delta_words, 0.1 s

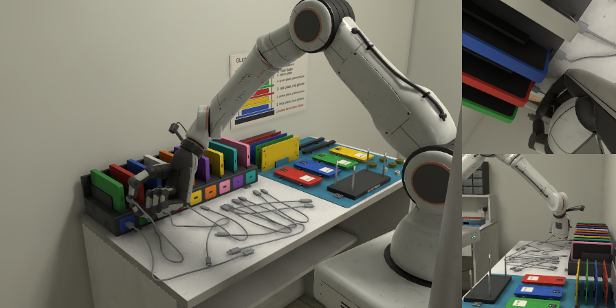R -258 468 966, -81 12 -58, 15 99 -1, 0, tips 24 52 155, 26 79 157, 9 64 90, -14 61 80, -31 59 72. Base. Camera 572, -1 34 94, 100 2 0

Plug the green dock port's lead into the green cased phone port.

R left 10 down 10 away 11 ccw 3 tipright 2t506528484i506473481m500500500r500500500l501500501 B500500500
